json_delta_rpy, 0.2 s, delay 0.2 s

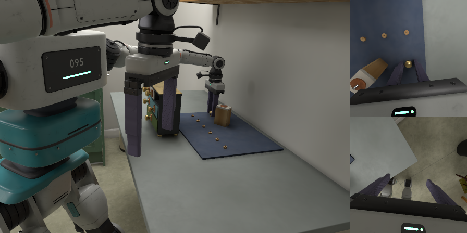R 429 -96 261, 0 0 -100, 0 -100 0, 128. L 325 744 27, 0 0 -100, -68 74 0, 37. Base. Camera 664 -539 497, -36 86 -36, 91 41 6

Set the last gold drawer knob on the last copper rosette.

{"left": {"grip": 0.09}}
